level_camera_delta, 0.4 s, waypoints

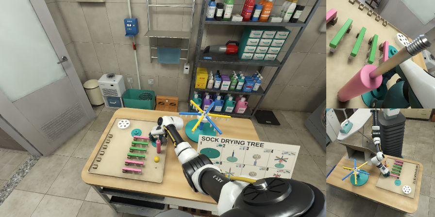R -39 766 540, 0 100 0, -92 0 39, 38, tips 15 20 124, 23 73 125, 6 73 125, -10 40 66, -22 39 60. Base. Head -30 42. Camera 790, 0 67 74, 100 0 0

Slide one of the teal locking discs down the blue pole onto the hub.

R500501500500501500491t500504500i500495500m500495500r500500500l500500500 B500500500
